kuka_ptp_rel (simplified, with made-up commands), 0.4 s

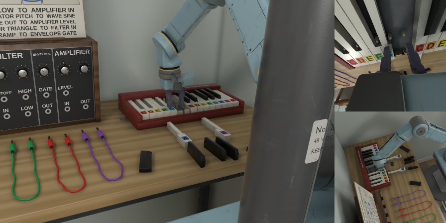R joints 17 50 20 86 -42 56 -1, 647 -72 56, 1 -9 -100, 1 -100 9, 31. Torso joints 495. Camera -219 361 415, 84 -41 -37, -42 -91 4

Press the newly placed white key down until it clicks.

PTP_REL {A1 0.40, A2 -2.48, A3 0.52, A4 0.96, A5 0.62, A6 1.50, A7 -1.07}
